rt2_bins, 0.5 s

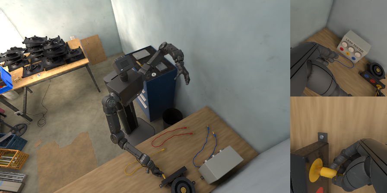R 659 -285 54, 89 39 -25, -12 -33 -94, 3, tips 7 29 104, 21 47 105, 3 44 105, -8 36 47, -18 35 43. L 444 227 559, 20 -82 -54, -83 -43 36, 81, tips 13 10 103, 18 -89 104, 3 -89 105, -11 -90 102, -24 -88 86. Base. Camera 777 -468 1296, -47 43 -77, 75 66 -8

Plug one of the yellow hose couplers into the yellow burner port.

0 127 128 128 128 128 128 255 127 123 132 129 130 129 128 130 130 128 128 128 128 128 128 128 128 128 128 128 128 0 128 128 128 128 128 128 128 128 128 128 128 128 128 128 128 128 128 128
